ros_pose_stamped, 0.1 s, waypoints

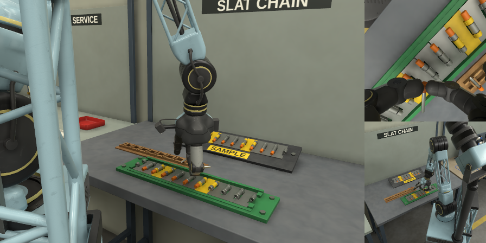R 326 -376 63, 20 -3 -98, 98 -4 20, 2, tips 0 -14 157, 30 99 175, 0 11 160, -30 98 175. Camera -375 -205 394, 95 -19 -26, -19 -98 2
pose: {position: {x: 0.3258, y: -0.3762, z: 0.0627}, orientation: {x: 0.720, y: 0.687, z: 0.061, w: 0.081}}
gripper: {position: 0.0019}
thumb: {thumb_x: 0.0000, thumb_y: -0.0145, thumb_z: 0.1573}
index: {index_x: 0.0303, index_y: 0.0985, index_z: 0.1754}
middle: {middle_x: 0.0000, middle_y: 0.0107, middle_z: 0.1596}
ring: {ring_x: -0.0303, ring_y: 0.0981, ring_z: 0.1754}

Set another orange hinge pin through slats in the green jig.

pose: {position: {x: 0.2759, y: -0.3749, z: 0.0594}, orientation: {x: 0.489, y: 0.867, z: 0.092, w: 0.042}}
gripper: {position: 0.0000}
thumb: {thumb_x: 0.0000, thumb_y: -0.0014, thumb_z: 0.1482}
index: {index_x: 0.0303, index_y: 0.0993, index_z: 0.1750}
middle: {middle_x: 0.0000, middle_y: -0.0111, middle_z: 0.1455}
ring: {ring_x: -0.0303, ring_y: 0.0990, ring_z: 0.1748}
